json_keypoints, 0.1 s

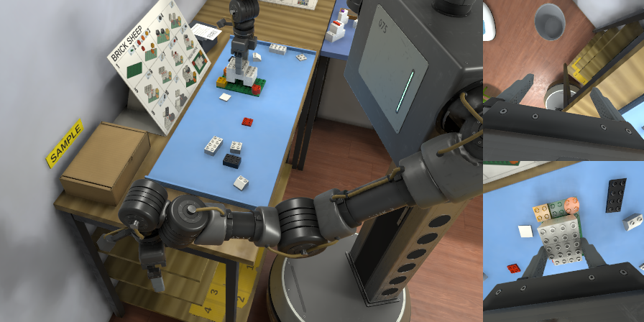R 316 -556 93, 0 0 -100, -47 -88 0, 62. L 638 162 112, 0 0 -100, 0 -100 0, 110. Base. Camera 562 613 927, -14 -65 -75, -98 18 3
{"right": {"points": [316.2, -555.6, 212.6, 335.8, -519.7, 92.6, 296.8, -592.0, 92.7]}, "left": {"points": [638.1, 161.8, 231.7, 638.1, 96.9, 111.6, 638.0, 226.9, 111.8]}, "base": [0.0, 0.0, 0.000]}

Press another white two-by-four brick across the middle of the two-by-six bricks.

{"right": {"points": [316.5, -556.2, 213.3, 338.9, -514.4, 93.4, 294.1, -597.3, 93.2]}, "left": {"points": [638.1, 162.3, 231.8, 638.1, 97.3, 111.7, 638.0, 227.3, 111.8]}, "base": [-0.1, 0.0, 0.000]}
